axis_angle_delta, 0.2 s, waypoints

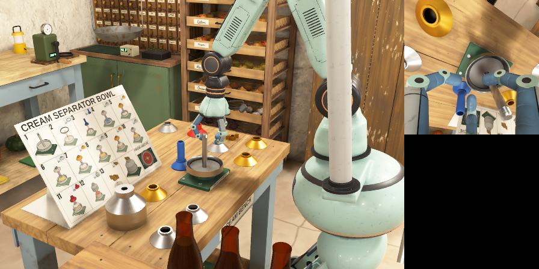R 335 68 929, 1 8 -100, 7 99 8, 39, tips 0 -27 133, 24 14 133, -25 14 133. Base. Camera -255 1167 1480, 46 -80 -39, -87 -50 0

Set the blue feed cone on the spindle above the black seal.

position: 2.6 0.6 4.9; rotation: -0.42 0.12 -0.90 3.0; gripper: 3.7; thumb: 0.0 0.0 0.0; index: 0.0 0.0 0.0; middle: 0.2 -0.1 0.0
base: 0.1 0.0 0.0
